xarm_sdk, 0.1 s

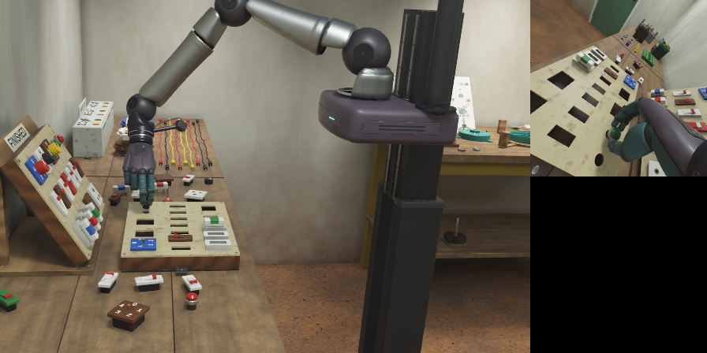R 576 -53 75, 0 0 -100, -1 100 0, 20, tips 15 27 124, 24 62 125, 7 62 125, -10 41 56, -22 42 51. Base. Camera 549 1355 559, -18 -94 -28, -98 17 6
arm.set_servo_cartesian([576.3, -53.1, 75.3, -180.0, -0.1, -179.7])
arm.set_gripper_position(173)
arm.move_thumb(15.4, 27.2, 124.5)
arm.move_index(23.9, 61.6, 125.2)
arm.move_middle(6.5, 61.8, 124.6)
arm.move_ring(-10.3, 41.4, 56.2)
arm.move_little(-22.0, 41.9, 50.9)
base.move(0.0, 0.0, 0.0)

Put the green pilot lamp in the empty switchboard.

arm.set_servo_cartesian([578.1, -48.5, 72.5, -180.1, 0.1, -179.7])
arm.set_gripper_position(40)
arm.move_thumb(16.7, 37.1, 122.3)
arm.move_index(22.8, 55.7, 123.5)
arm.move_middle(6.4, 58.6, 123.6)
arm.move_ring(-10.4, 42.5, 55.7)
arm.move_little(-21.5, 41.6, 50.9)
base.move(-0.1, 0.0, 0.0)
